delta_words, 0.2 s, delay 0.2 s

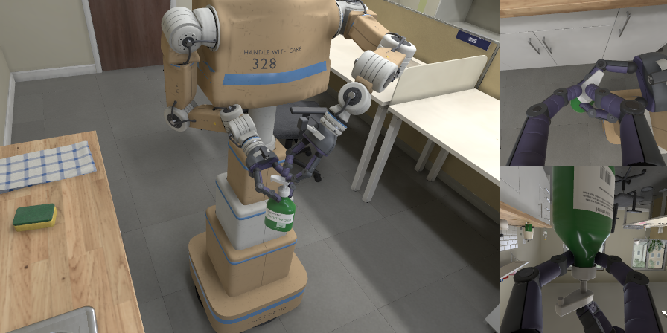R 128 619 665, 48 31 -82, 86 0 51, 19, tips 0 -17 145, 0 18 146. L 134 550 665, -55 80 -24, -39 0 92, 3, tips 0 10 146, 0 -10 146. Camera 776, 4 62 78, 100 -7 0

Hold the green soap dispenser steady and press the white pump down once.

R up 4 tipaway 0 close 16t500521490i500467483 L right 1 down 24 tipaway 0 open 1t500499500i500500500
